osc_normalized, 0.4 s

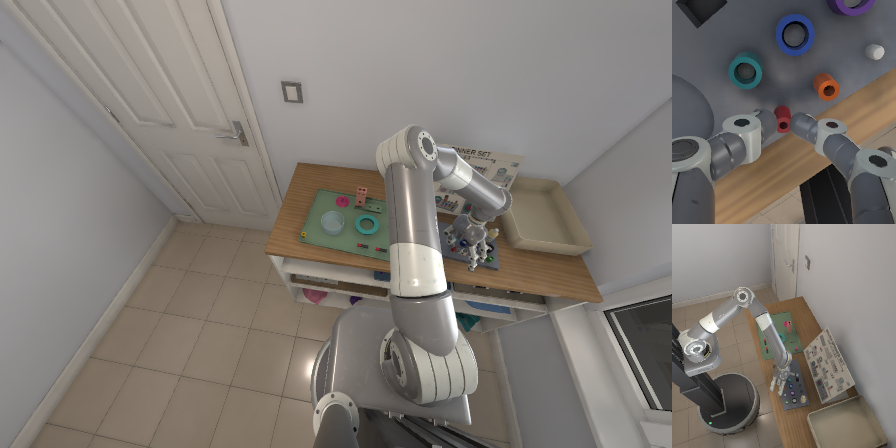R 501 -261 922, -4 -5 -100, -72 -69 6, 9, tips 0 -18 175, 30 96 176, 0 15 178, -30 94 176. Base. Camera 11 165 1724, 56 7 -83, 13 -99 0

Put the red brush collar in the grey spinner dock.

[0.001, 0.003, -0.047, 0.000, 0.000, 0.000, 1.00, 0.000, 0.000, 0.000, 0.000, 0.000, 0.000, 0.000, 0.000, 0.000, 0.000, 0.000, 0.000, 0.000, 0.000, 0.000]
